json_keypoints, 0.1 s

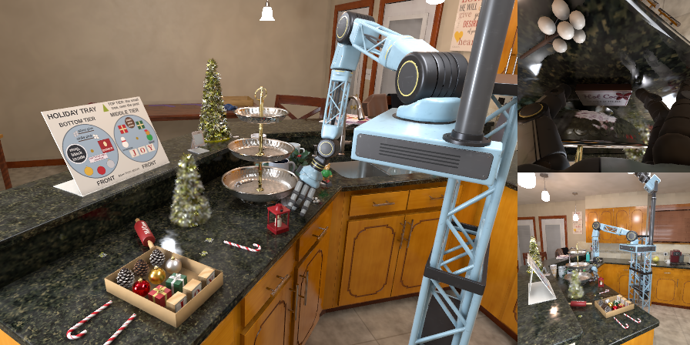R 552 -226 23, 40 21 -89, -46 89 1, 116, tips 0 -71 176, 30 125 157, 0 69 178, -30 123 159. Base. Camera -94 1044 681, 52 -78 -35, -83 -56 1
{"arm": {"points": [503.5, -251.2, 130.1, 583.1, -286.3, 22.9, 520.7, -164.9, 23.8], "thumb": [0.0, -71.0, 175.9], "index": [30.3, 125.0, 156.6], "middle": [0.0, 68.8, 177.8], "ring": [-30.3, 122.8, 158.8]}, "base": [0.0, 0.0, 0.000]}

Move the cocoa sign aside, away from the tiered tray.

{"arm": {"points": [503.7, -251.5, 131.0, 582.1, -284.2, 23.7, 522.0, -167.3, 24.7], "thumb": [0.0, -67.5, 175.4], "index": [30.3, 124.8, 156.9], "middle": [0.0, 64.8, 177.8], "ring": [-30.3, 125.4, 156.9]}, "base": [0.1, 0.0, 0.000]}
